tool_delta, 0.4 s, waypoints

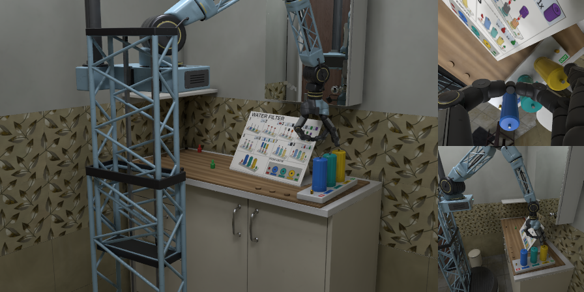R 387 423 2135, 0 100 7, 100 0 1, 12, tips 0 -19 157, 30 95 176, 0 16 159, -30 94 176. Base. Camera 1493, 0 20 98, 100 0 0

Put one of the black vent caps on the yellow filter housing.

R492592513501500491488t500505498i500500500m500492496r500500500
